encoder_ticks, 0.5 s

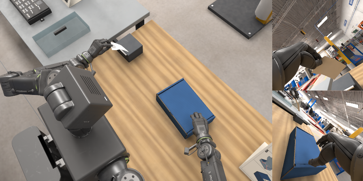R joints 68 60 -102 111 -66 5 131, 465 -108 944, 21 38 -90, 43 79 43, 54, tips 13 5 104, 17 72 105, 3 73 105, -10 74 102, -22 71 93. L joints -61 40 27 122 66 30 -19, 355 437 1011, 88 11 -47, -47 -5 -88, 0, tips 13 -34 103, 18 -43 105, 3 -42 104, -11 -39 103, -23 -39 92. Torso joints 800. Base. Camera 89 -294 2034, 21 39 -90, 84 -54 -4
2822,2736,892,3315,1299,2106,3539,54,13,5,104,17,72,105,3,73,105,-10,74,102,-22,71,93,1359,2505,2353,3437,2797,2393,1827,0,13,-34,103,18,-43,105,3,-42,104,-11,-39,103,-23,-39,92,800,0,0,2048

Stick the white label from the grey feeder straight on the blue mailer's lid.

2953,2542,910,3066,1339,2402,3563,39,13,13,105,18,63,105,3,64,105,-10,65,102,-23,66,91,1565,2300,2140,3537,2818,2240,1470,0,14,-50,97,17,-31,101,4,-41,104,-10,-38,102,-23,-39,92,801,0,0,2048
